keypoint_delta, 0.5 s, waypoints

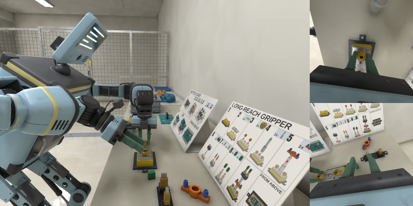R -47 246 528, 82 57 1, 0 1 -100, 36. L -45 334 748, -1 100 0, 100 1 -5, 25. Base. Camera 407, 0 20 98, 100 -1 0

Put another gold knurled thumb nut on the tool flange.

R500500500 L501502500463500485537500516 B500500500
